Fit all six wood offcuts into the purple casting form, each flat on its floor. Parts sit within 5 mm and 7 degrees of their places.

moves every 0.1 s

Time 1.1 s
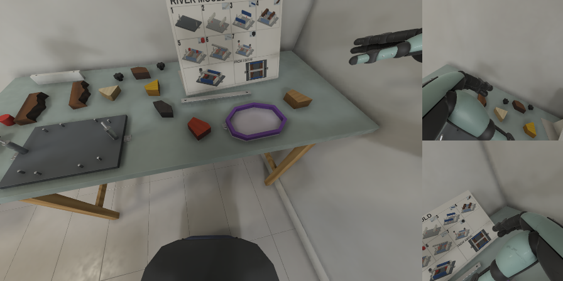C555 R567531316424538552560509580081t513490603i518589604m503590605e637549235 L392519291570539560568489427081t513510603i518411604m503411605e369567217

R500499499 L500498499
hold
L500499502501500501500
R501498498 L499500507502500503500
L499501513502501504500
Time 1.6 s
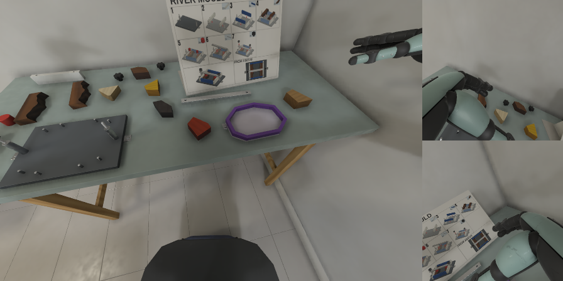C555 R567530316424538552560509580081t513490603i518589604m503590605e637549235 L392519293570539560568492427081t513510603i518411604m503411605e369567218

L498501519503501506500
L498501525504500509500
L498503530505500512500
L498504534506501514500
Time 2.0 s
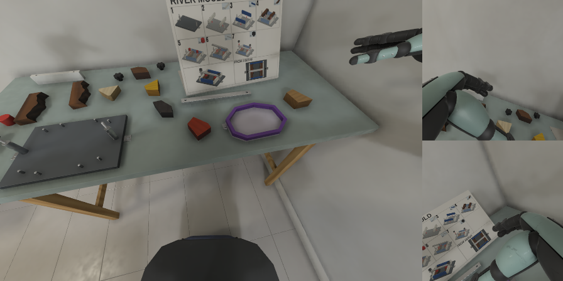C555 R567530316424538552560510580081t513490603i518589604m503590605e637549235 L391520305565545561567504426081t513510603i518411604m503411605e369567224

L499504538506501517500
L501505543507500522500
L503506546508500526500
L505505548509500530500
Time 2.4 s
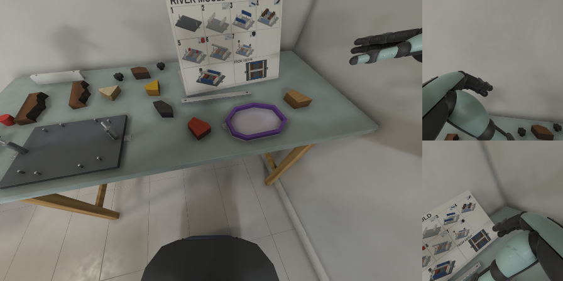C555 R567530316424539552560510580081t513490603i518589604m503590605e637549235 L390524324549558565560532427081t513510603i518411604m503410605e370565234

L507505550509500535500e506496530
L509504550509500540500
L512502549510500545500
L516500547510501550500e509488529
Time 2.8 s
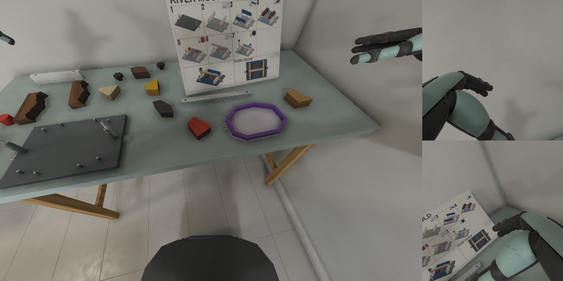C555 R567530316424539552560510580081t513490603i518589604m503590605e637549235 L392526344517567572534565432081t513510603i518411604m503410605e373562247

L519498545510501555500e509485527
L522496541511502560500e510485526
L526495537511502564500e510483524
L529494533511502567500e510480522
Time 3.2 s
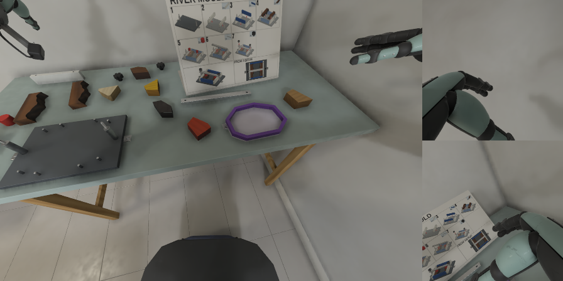C555 R567530316424539552560510580081t513490603i518589604m503590605e637549235 L400525366461541582458571444081t513510603i518411604m503410605e377554258

L532494528511503569500e510479519
L534497523511503571500e510479517
L535501518511504573500e509477513
L533508514511505573500e509478512
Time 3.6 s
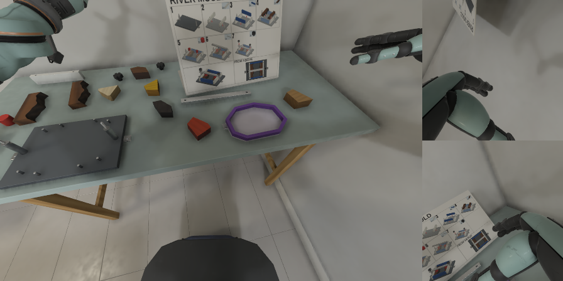C555 R567530316424538552560510580081t513490603i518589604m503590605e637549235 L415523378455474586411501454081t513510603i518411604m503410605e381544265

L529514511510505572500e509477510
L523522507509506571500e508476507
L515528504507507568500
L505532501505508565500
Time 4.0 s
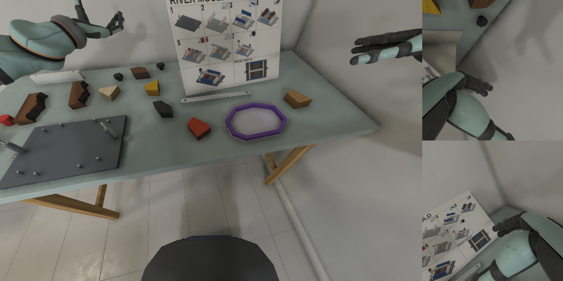C555 R567531316424538552560510580081t513490603i518589604m503590605e637549235 L427531382514442580451425455081t513510603i518411604m503410605e384534267

L495535499503508562500
L485536497501508558500
L478534495499508553500
L472532493498507548500e505484499
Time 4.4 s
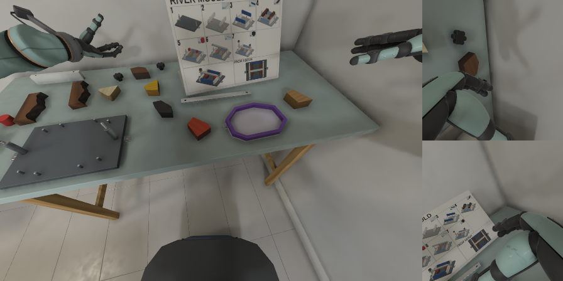C555 R567531316424538552560510580081t513490603i518589604m503590605e637549235 L423549381564477574522414454081t513510603i518411604m503410605e385527266

L468527491497506543500e504485498
L467522490495506538500e503489498
L468519490494505532500e503491499
L472514490495504526500e503491498
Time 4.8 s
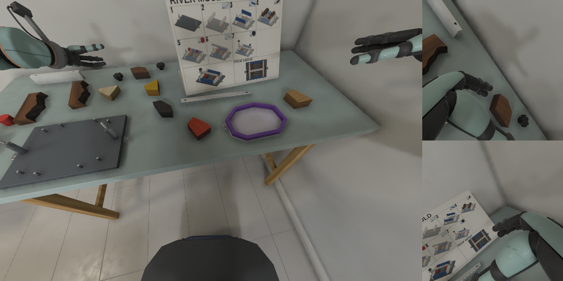C555 R567530316424538552560510580081t513490603i518589604m503590605e637549235 L409561377571523567563437455081t513510603i518411604m503410605e386521264

R500499499 L476509491496503520500e503493500
L482506493497502515500
L489502496498501509500
L496500498
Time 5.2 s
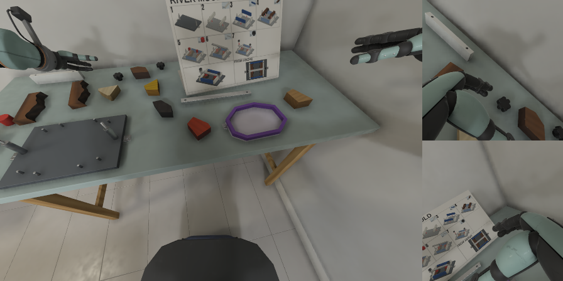C555 R567530316424538552560510580081t513490603i518589604m503590605e637549235 L400565374566542563575451455081t513510603i518411604m503410605e386519263

hold
L501498498500500500500
hold
hold
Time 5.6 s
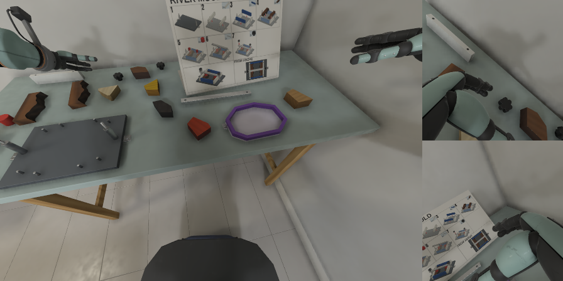C555 R567530316424538552560510580081t513490603i518589604m503590605e637549235 L400566373565543562575451455081t513510603i518411604m503410605e386518263

hold
hold
L501497498
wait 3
R501499500
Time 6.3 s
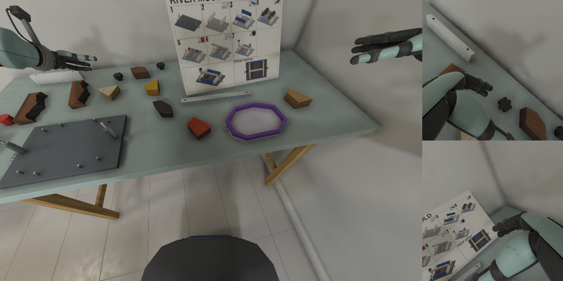C555 R567530316424538552560510580081t513490603i518589604m503590605e637549235 L400565373565543562575451455081t513510603i518411604m503410605e386518263

R502501503498502502500e498499505
R505503509494506504500e499499510
R508506515491509505500e496498518
R509509520489512506500e494496523
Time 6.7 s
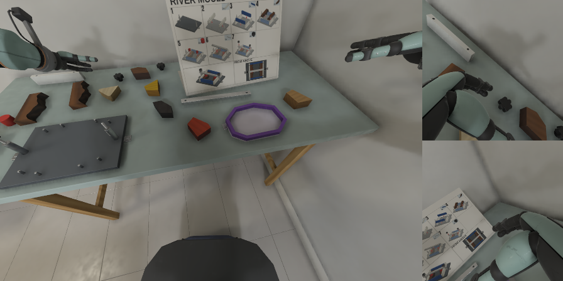C555 R569533321426539555565519574081t513490603i518589604m503590605e636549240 L400565373565543562575451455081t513510603i518411604m503410605e386518263

R509509522487514507500e494493524
R510508520487515507500e493491523
R510507517488516505500e492490523
R508505514490515504500e492488520
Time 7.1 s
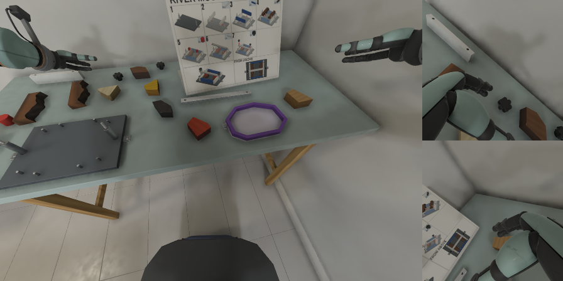C555 R573537330435544562576539552081t513490603i518589604m503590605e633545249 L400565373565543562575451455081t513510603i518411604m503410605e386518262

R507504510492513503500e494490515
R505501506495509502500e494492512
R503500502497505501500
hold
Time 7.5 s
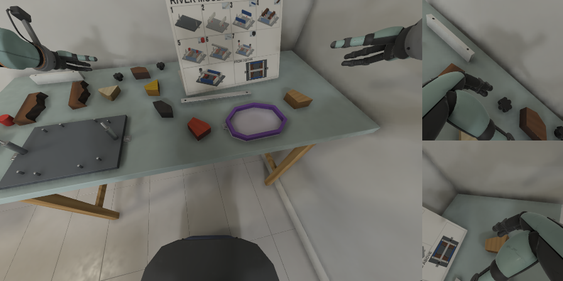C555 R576539334443547567581546537081t513490603i518589604m503590605e631542254 L400565373565543562575451455081t513510603i518411604m503410605e386518262

hold
hold
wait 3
R501498498
R501497498
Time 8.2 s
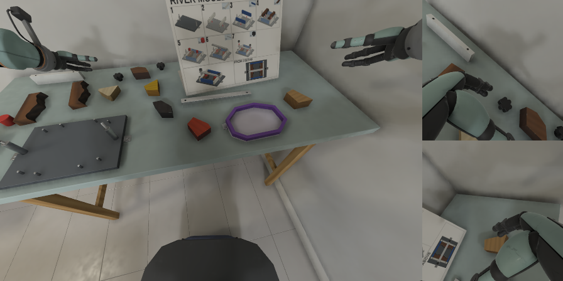C555 R576539334443548567581546537081t513490603i518589604m503590605e631542254 L400565373565543562575451455081t513510603i518411604m503410605e386518262

hold
hold
hold
R500490498501501499500 L501498498497500504500t500495501i500505501m500505500
R500480498 L501498497493500509500
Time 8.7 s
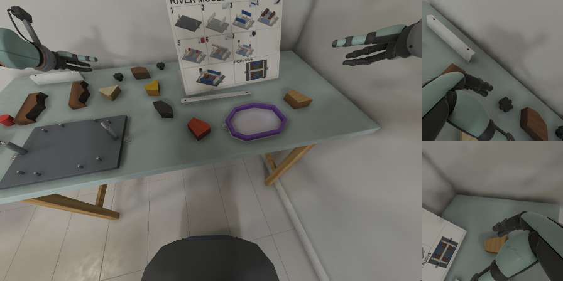C555 R576537334444548568582545536081t513490603i518589604m503590605e631540254 L400566373564546562576452456081t513510604i518412605m503411605e387518263

R499468497501503497500 L502499497489500515500m500505500e511494511
R498461495501507494500 L504501496485500520500t500494501i500503501m500501500e514495515
R494466491502514489500 L504504494480500525500t500499500i500501500m500501500e522492521
R491479487503519484500e480460516 L506505493477500527500i500500499e529493527
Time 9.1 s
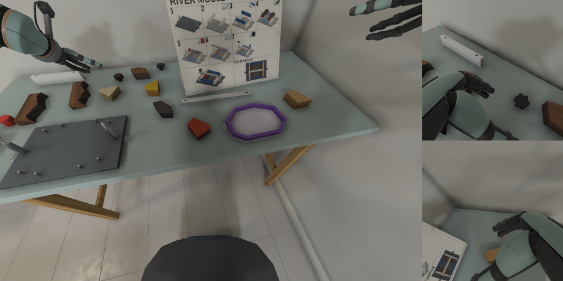C555 R575525333453551572587538530081t513490603i518589604m503590605e626529260 L401567372551570551586464463075t513504605i518417606m503415605e393514268

R490501487503518485500e483461507 L506505494479500524500t500502500i500499500e530497528
R492521489501515488500e486465500 L505504495481500520500i500499500e528501526
R494531490500513489500e483463499 L505505495482500518500e530503526
R495543490499513489500e476462505 L505507495482500518500e534507526
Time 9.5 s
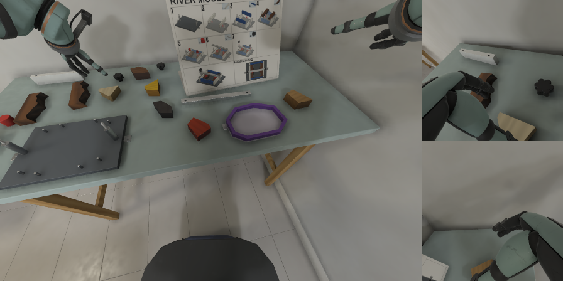C555 R573529328485555582598518506081t513490603i518589604m503590605e619512260 L402571369522595524595485471077t513505605i518416605m503416605e405513278

R495554491498514489500e467467516 L505507496482500517500e532511526
R497552494498511491500e466478523 L503508498487500512500
R499544496498508494500e471489523 L502508499492500506500
R500531496498505497500e478495518 L501503498497501503500
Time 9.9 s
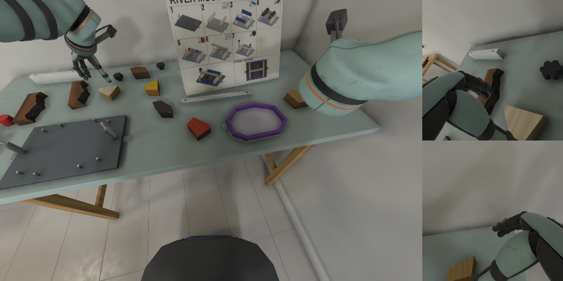C555 R571553325510556582599502487081t513490603i518589604m503590605e606501268 L403576367501600500596499473077t513505605i518416606m503416605e415516286

R500519497498503498500e486499513
R500508497e492501508 L501497497500500500500
R500502498e498502504
Re499502502
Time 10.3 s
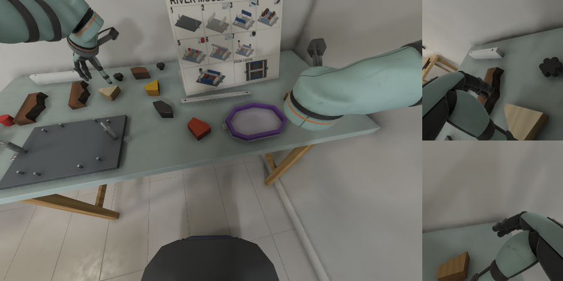C555 R572558325513557581599500485081t513490603i518589604m503590605e602501271 L403576367500600500596500472077t513505605i518416606m503416605e415516286

hold
hold
hold
hold
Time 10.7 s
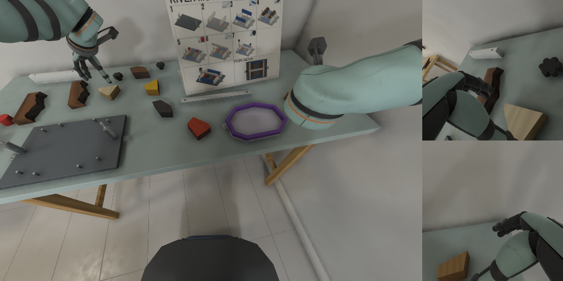C555 R571558325513557581599500485081t513490603i518589604m503590605e602500271 L403576367500600500596500472077t513505605i518416606m503416605e415516286

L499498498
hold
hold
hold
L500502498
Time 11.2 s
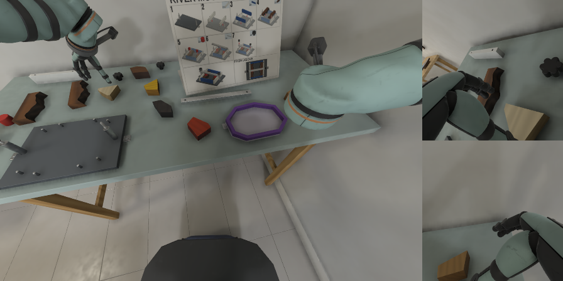C555 R571558325513557581599500485081t513490603i518589604m503590605e602500271 L403576367500600500596500472077t513505605i518416606m503416605e415516286

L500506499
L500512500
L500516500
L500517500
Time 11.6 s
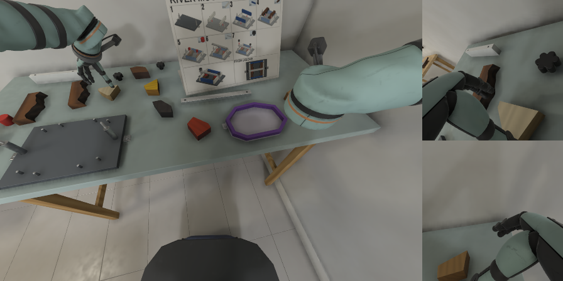C555 R571558325513557581599500485081t513490603i518589604m503590605e602500271 L403581367500600500596500472077t513505605i518416606m503416605e415519287

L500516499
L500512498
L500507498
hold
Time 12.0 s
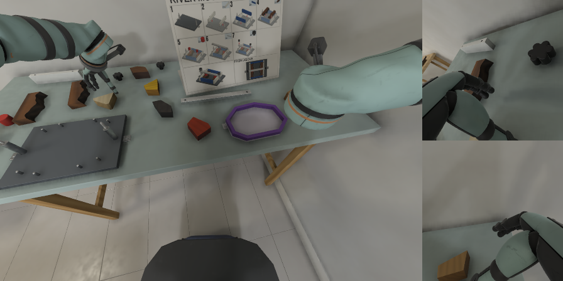C555 R571558325513557581599500485081t513490603i518589604m503590605e602500271 L403587367500600500596500472077t513505605i518416606m503416605e414522288

hold
hold
hold
L500493499
L501487497
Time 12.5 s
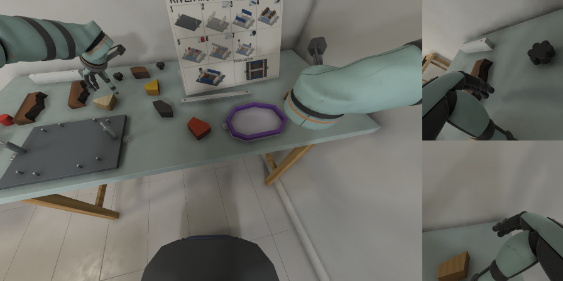C555 R571558325513557581599500485081t513490603i518589604m503590605e602500271 L403587367500600500596500472077t513505605i518416606m503416605e414521288

L502483491500497500500
L503482484500494500500e496490493
L505489474500491500500e490491491
L507499467500489500500e489492491
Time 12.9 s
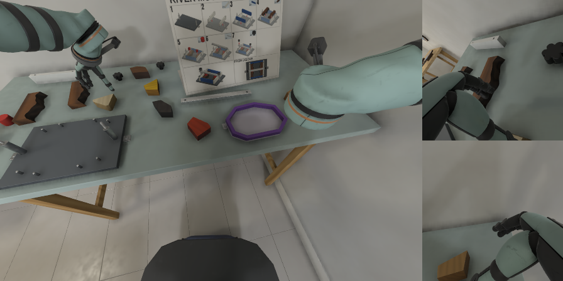C555 R571558325513557581599500485081t513490603i518589604m503590605e602500271 L404581362500600500598500478077t513505605i518416606m503416605e411516284

L506508472500490500500
L503513481500492500500
L502514490
L501511496
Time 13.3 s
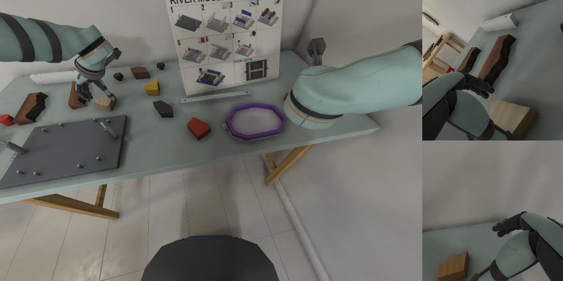C555 R571558325513557581599500485081t513490603i518589604m503590605e602501271 L406586352500600501600500491077t513505605i518416606m503416605e408516282

L500505499
hold
hold
Lt500498500i500502500m500503500
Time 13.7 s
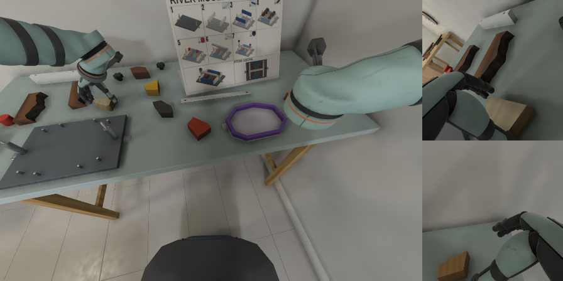C555 R571558325513557581599500485081t513490603i518589604m503590605e602501271 L406588352500600500600500491077t513505605i518417606m503416605e408516283

Lt500492500i500508500m500508500
Lt500489500i500511500m500512500
Lt500490500i500511500m500511500
Lt500496500i500503500m500505500
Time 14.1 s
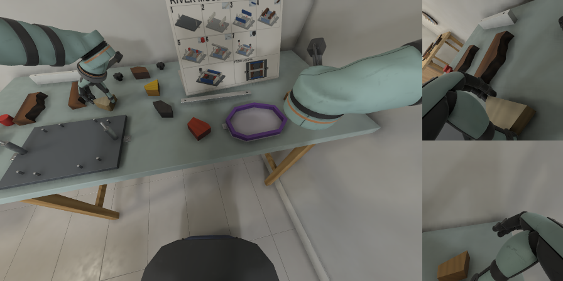C555 R571558325513557581599500485081t513490603i518589604m503590605e602501271 L406588352500600500600500491057t513496605i518428606m503426605e408516283

Lt500501500i500499500m500501500
Lt500494500i500502500m500502500
Lt500486500i500508500m500504500
L500497499t500481499i500511499m500506499
L501489498m500507499
L503480498500501500500t500483498i499509499m501510499
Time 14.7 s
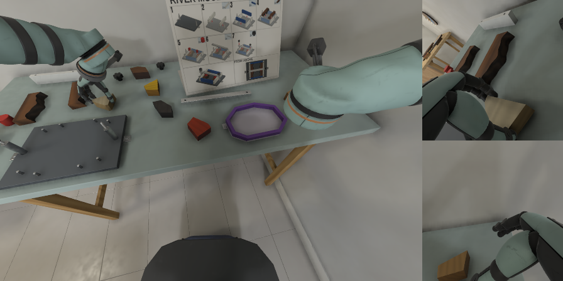C555 R571558325513557581599500485081t513490603i518589604m503590605e602501271 L406586352500600500600500491053t513494605i519431605m502425605e408515282

L510472497500506500500
L520468495500513500500t501483498
L533470492500521500500
L543475490500527500500
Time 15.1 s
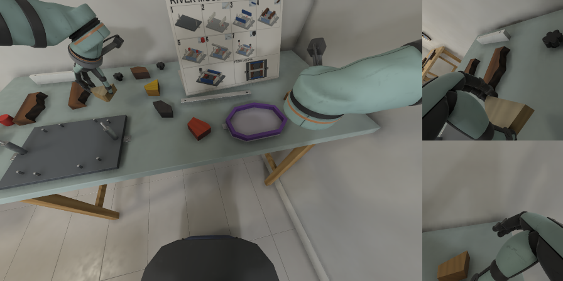C555 R571558325513557581599500485081t513490603i518589604m503590605e602501271 L412576351500600500597500477052t513493605i519431605m502425605e408508277

L548480490500529500500
L550486490499529500500t500485499i498507500
L551490490499530500500
L552493490500531500500
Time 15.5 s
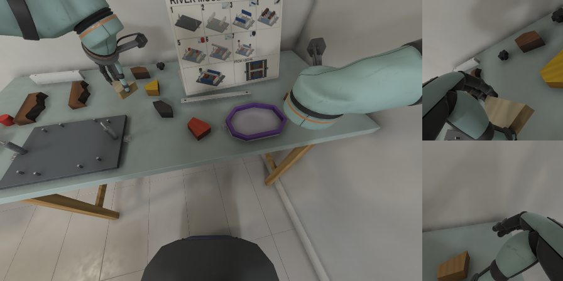C555 R571558325513557581599500485081t513490603i518589604m503590605e602501271 L434569347499600500578500437053t513493605i518431606m502425605e409502274

L551497490500530500500
L550499490499530499500t501483499
L548503490499531499500
L545507490500531499500
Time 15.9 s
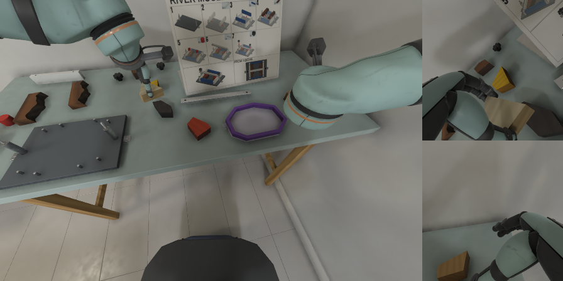C555 R571558325513557581599500485081t513490603i518589604m503590605e602501271 L459568343499600500535500406053t513493605i518431606m502425605e411502275

L537510492500528499500
L526512494500523499500
L515512496500516499500
L506509498500510499500
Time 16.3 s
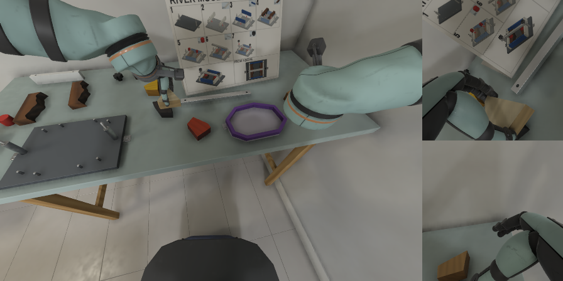C555 R571558325513557581599500485081t513490603i518589604m503590605e602501271 L470573340499600500503500400053t513493605i518431606m502425605e411505278

L502504499500505499500
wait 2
L500499499500500500500
hold
Lt500483498i498508499m502511498
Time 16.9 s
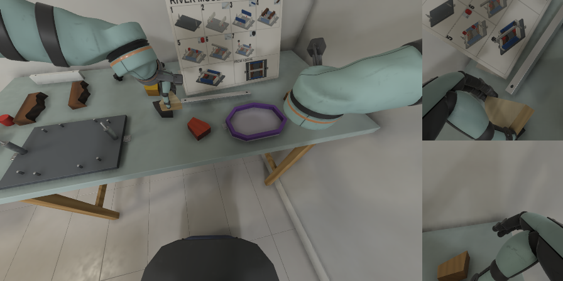C555 R571558325513557581599500485081t513490603i518589604m503590605e602501271 L472575340500600500497500400052t513494605i518431606m502426605e410507278

hold
L500499500
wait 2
Lt500483499i499506499m502509499
hold
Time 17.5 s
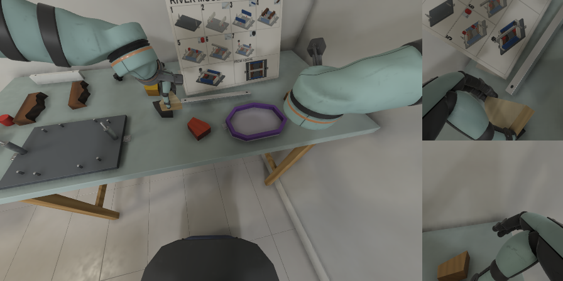C555 R571558325513557581599500485081t513490603i518589604m503590605e602501271 L472575340500600500497500400053t513494605i518432606m502426605e410507279

Lt500484499 B499496495
B496486481
Lm502509499 B493472464
L507496497 B490462451
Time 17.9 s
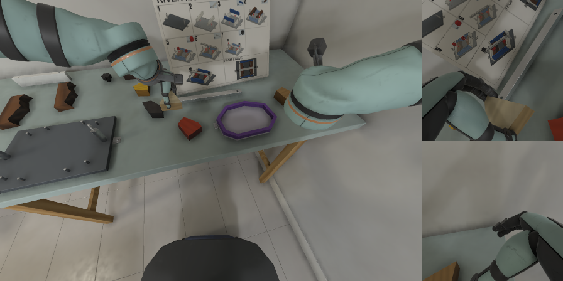C555 R572558325513557581599499485081t513490603i518589604m503590605e605501270 L473576340501600500497500400053t513494605i518432605m503426605e414506278

B488458445
R504499498 L503497498500500501500 B489460448
B492468460
B495482477
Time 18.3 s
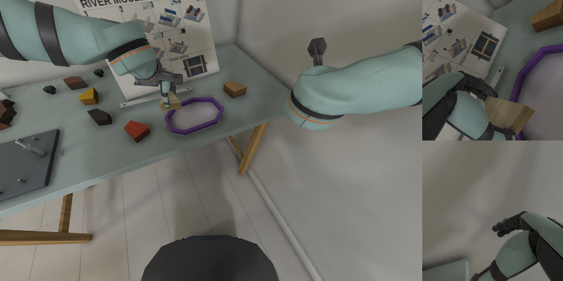C555 R571559325512557581599501485081t513490603i518589604m503590605e599501271 L471575340499600500497500400053t513494605i518432605m503426605e407506279

hold
hold
hold
L504498499
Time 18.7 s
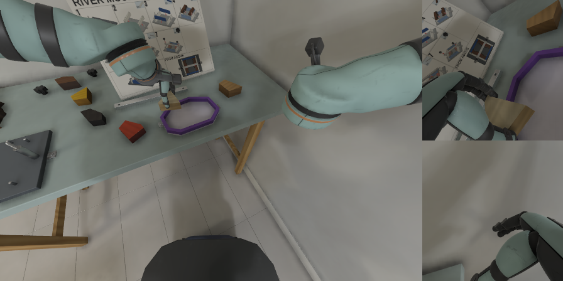C555 R571558325513557581599499485081t513490603i518589604m503590605e603500271 L471575340500600500497500400053t512494605i518432605m503426605e412507278

hold
hold
hold
hold
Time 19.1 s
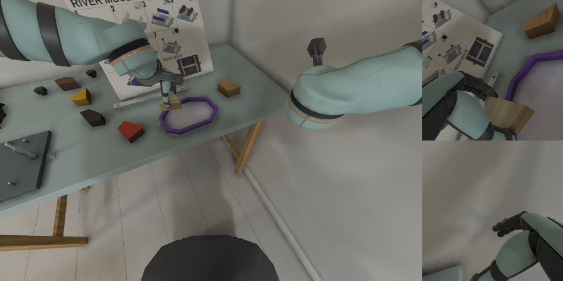C555 R571558325513557581599500485081t513490603i518589604m503590605e601501271 L471575340499600500497500400053t512494605i518432605m503426605e410507279

L498501499
L499504498
L499507497
L498509497501500499500
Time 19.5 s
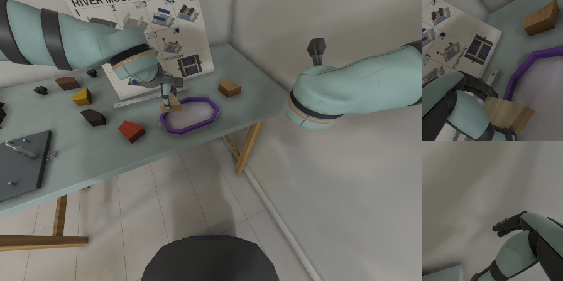C555 R572558325513557581599500485081t513490603i518589604m503590605e602501271 L471577340500600500497500400053t512494605i518432605m503426605e410507279

L498508497
L499506498
L500505499
L500506499
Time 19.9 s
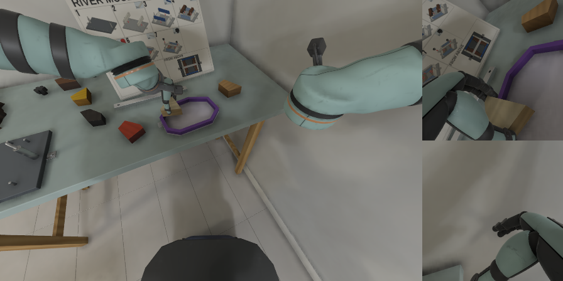C555 R572558325513557581599500485081t513490603i518589604m503590605e602501271 L471581340501600501497501400053t512494605i518432605m503426605e410509280

L500507499
L500507499
L499505499
L498504499t502484499i497506500m503510499
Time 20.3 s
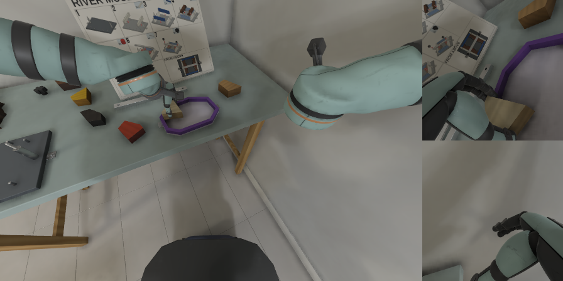C555 R571558325513557581599500485081t513490603i518589604m503590605e602501271 L471585340501600501497501400053t512494605i518432605m503426605e410511281

L497503499
L498503499
Lt501483499i498508499
L499500499t500482499
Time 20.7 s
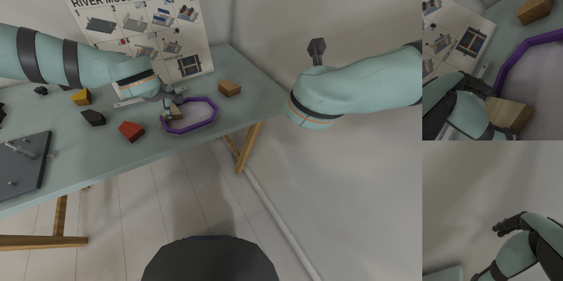C555 R571558325513557581599500485081t513490603i518589604m503590605e602501271 L470586340501600501497501400053t514494605i518431606m504426605e409512281

hold
Lt500482498
Lt500486499i498505499m501507499
Lt500495500i499502500m500503500
Lt500501500i500499500m500499500
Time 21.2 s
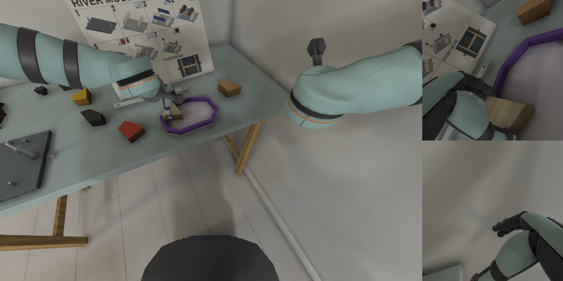C555 R571558325513557581599500485081t513490603i518589604m503590605e602501271 L470586340501600501497501400053t514494605i518431605m503426605e409512281

Lt500501500i500499500
Lt500502500i500498500m501498500
Lt500502500i499498500m501497500
Lt500503500i499497500m500496500
